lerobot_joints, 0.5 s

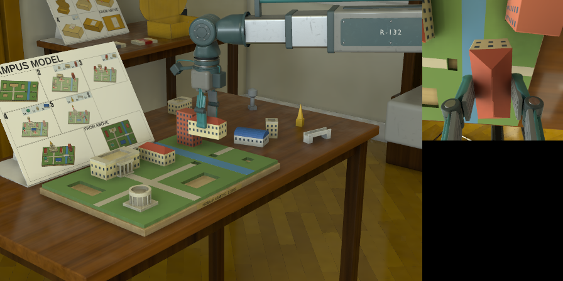R joints -22 87 76 81 0 -87 14, 622 228 116, 0 0 -100, 14 -99 0, 39. Torso joints 690. Base. Camera -451 1509 646, 60 -73 -33, -77 -64 0
{"j1.pos": -21.9, "j2.pos": 86.7, "j3.pos": 76.0, "j4.pos": 80.9, "j5.pos": -0.2, "j6.pos": -86.7, "j7.pos": 13.9, "grip.pos": 41, "t1.pos": 689.6, "forward.pos": 0.0, "left.pos": 0.0, "turn_left.pos": 0.0}

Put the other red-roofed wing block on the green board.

{"j1.pos": -31.3, "j2.pos": 88.3, "j3.pos": 119.3, "j4.pos": 124.0, "j5.pos": 0.1, "j6.pos": -88.3, "j7.pos": 26.7, "grip.pos": 30, "t1.pos": 689.6, "forward.pos": 0.0, "left.pos": 0.0, "turn_left.pos": 0.0}
